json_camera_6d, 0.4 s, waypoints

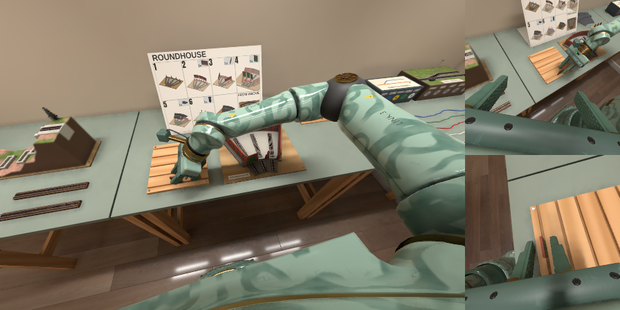R -178 65 481, -60 58 55, -19 -77 61, 26. L -404 19 179, 39 -13 91, 86 41 -31, 110. Base. Camera 477, 0 -61 -79
{"right": {"position": [-0.178, 0.065, 0.481], "rotation": [-0.775, -0.260, -0.577, -0.193, -0.771, 0.607], "gripper": 0.026}, "left": {"position": [-0.404, 0.019, 0.179], "rotation": [0.333, -0.903, -0.271, 0.859, 0.409, -0.308], "gripper": 0.110}, "base": [0.000, 0.000, 0.000]}

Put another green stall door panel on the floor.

{"right": {"position": [-0.178, 0.064, 0.480], "rotation": [-0.775, -0.260, -0.576, -0.193, -0.771, 0.607], "gripper": 0.000}, "left": {"position": [-0.404, 0.019, 0.179], "rotation": [0.333, -0.903, -0.271, 0.859, 0.409, -0.308], "gripper": 0.110}, "base": [0.000, 0.000, 0.000]}
